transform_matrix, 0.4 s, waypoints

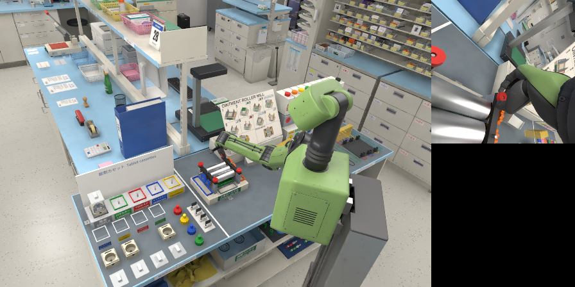R 475 -619 138, -26 -22 -94, 64 -77 1, 18, tips 15 30 124, 23 63 125, 5 64 124, -10 40 59. Base. Camera 117 713 1209, 24 -78 -58, -94 -33 5
matrix: 0.722 0.642 -0.258 0.475 0.603 -0.766 -0.223 -0.619 -0.341 0.005 -0.940 0.138; gripper: 0.018; thumb: 0.015 0.030 0.124; index: 0.023 0.063 0.125; middle: 0.005 0.064 0.124; ring: -0.010 0.040 0.059
base: 0.000 0.000 0.000

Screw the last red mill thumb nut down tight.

matrix: 0.875 0.442 -0.198 0.475 0.429 -0.897 -0.106 -0.620 -0.225 0.008 -0.974 0.138; gripper: 0.003; thumb: 0.019 0.059 0.112; index: 0.022 0.051 0.120; middle: 0.005 0.051 0.118; ring: -0.010 0.041 0.056
base: 0.000 0.000 0.001
